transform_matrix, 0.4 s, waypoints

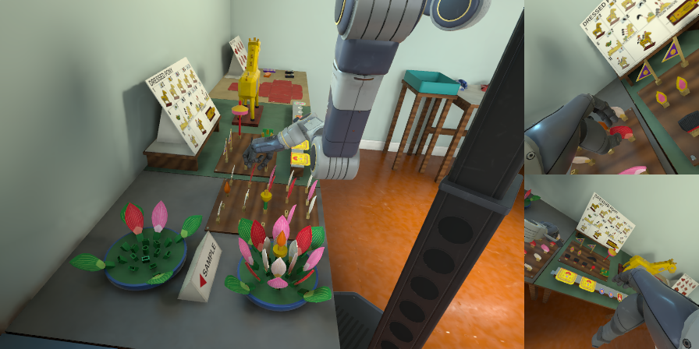R 362 -401 400, 0 0 -100, 91 42 0, 96, tips 15 -12 123, 21 106 124, 4 106 125, -13 107 122, -28 104 102. L 478 30 91, 22 17 -96, -75 -59 -28, 19, tips 15 -30 125, 24 -64 125, 6 -64 125, -10 -40 66, -21 -39 60. Base. Camera -132 666 604, 57 -63 -53, -72 -69 5
right matrix: -0.422 0.906 0.001 0.362 0.906 0.422 -0.001 -0.401 -0.002 0.001 -1.000 0.400; gripper: 0.096; thumb: 0.015 -0.012 0.123; index: 0.021 0.106 0.124; middle: 0.004 0.106 0.125; ring: -0.013 0.107 0.122; little: -0.028 0.104 0.102
left matrix: 0.619 -0.754 0.220 0.478 -0.785 -0.594 0.174 0.030 0.000 -0.280 -0.960 0.091; gripper: 0.019; thumb: 0.015 -0.030 0.125; index: 0.024 -0.064 0.125; middle: 0.006 -0.064 0.125; ring: -0.010 -0.040 0.066; little: -0.021 -0.039 0.060
base: 0.000 0.000 0.000

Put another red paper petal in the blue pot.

right matrix: -0.422 0.906 0.002 0.362 0.906 0.422 -0.001 -0.401 -0.002 0.001 -1.000 0.400
left matrix: 0.621 -0.757 0.203 0.485 -0.784 -0.601 0.155 0.037 0.005 -0.256 -0.967 0.054; ring: -0.010 -0.040 0.065; little: -0.022 -0.039 0.059
